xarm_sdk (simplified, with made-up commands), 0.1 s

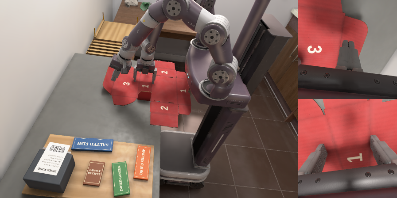R 361 -39 895, 0 0 -100, -100 0 0, 94. L 517 46 956, 35 0 -94, 94 0 35, 0. Base. Camera 375 850 1636, -5 -71 -71, -99 -5 11
right.set_servo_cartesian([360.9, -39.3, 895.0, 180.0, -0.2, -90.0])
right.set_gripper_position(850)
left.set_servo_cartesian([517.3, 45.6, 955.7, 159.8, 0.2, 90.2])
left.set_gripper_position(0)
base.move(0.0, 0.0, 0.0)

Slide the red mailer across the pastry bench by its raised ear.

right.set_servo_cartesian([360.9, -39.7, 893.0, 180.0, -0.4, -90.1])
left.set_servo_cartesian([501.4, 67.0, 959.4, 162.6, 2.3, 103.6])
left.set_gripper_position(72)
base.move(-0.2, 0.1, 0.0)
